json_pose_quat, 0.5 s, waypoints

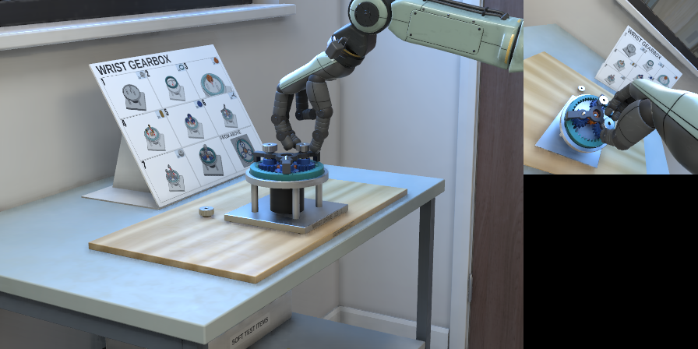R 464 93 144, 2 0 -100, 100 2 2, 29, tips 19 32 148, 31 80 150, 8 80 150, -13 48 79. Camera -422 1288 451, 62 -75 -24, -78 -63 -2
{"arm": {"position": [0.464, 0.093, 0.144], "rotation": [0.006, 0.701, 0.713, 0.007], "gripper": 0.029, "thumb": [0.019, 0.032, 0.148], "index": [0.031, 0.080, 0.150], "middle": [0.008, 0.080, 0.150], "ring": [-0.013, 0.048, 0.079]}}

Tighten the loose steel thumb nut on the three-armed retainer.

{"arm": {"position": [0.463, 0.092, 0.143], "rotation": [0.006, 0.704, 0.710, 0.007], "gripper": 0.004, "thumb": [0.020, 0.037, 0.149], "index": [0.031, 0.074, 0.149], "middle": [0.008, 0.073, 0.150], "ring": [-0.013, 0.048, 0.080]}}
